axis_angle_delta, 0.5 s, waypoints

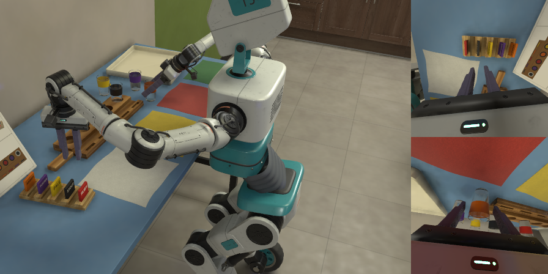R 525 -190 53, 69 15 -71, -20 98 0, 84. L 458 442 137, 6 -9 -99, 94 34 2, 28. Base. Camera -295 1360 961, 28 -79 -55, -93 -36 4

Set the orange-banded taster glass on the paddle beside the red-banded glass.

right position: 0.7 0.1 -0.8; rotation: -0.66 0.55 0.50 0.2
left position: -0.9 4.7 -2.3; rotation: 0.43 0.20 -0.88 12.1
base: -0.1 0.0 0.0
